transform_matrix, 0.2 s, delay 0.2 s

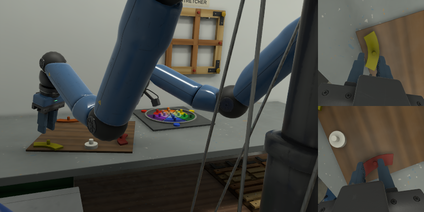R 544 178 83, 20 33 -92, 87 -49 1, 28. L 545 434 82, 15 15 -98, 71 -70 1, 28. Base. Camera -421 405 409, 90 -35 -26, -35 -94 4
right matrix: 0.449 0.870 0.204 0.544 0.803 -0.493 0.335 0.178 0.392 0.013 -0.920 0.083; gripper: 0.028
left matrix: 0.687 0.710 0.155 0.545 0.695 -0.704 0.147 0.434 0.213 0.007 -0.977 0.082; gripper: 0.028
base: 0.000 0.000 0.000

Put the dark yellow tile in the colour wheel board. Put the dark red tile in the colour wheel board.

right matrix: 0.452 0.870 0.196 0.549 0.803 -0.493 0.335 0.178 0.388 0.006 -0.922 0.080
left matrix: 0.688 0.710 0.147 0.551 0.695 -0.704 0.147 0.434 0.207 0.001 -0.978 0.078
base: 0.006 0.000 0.000
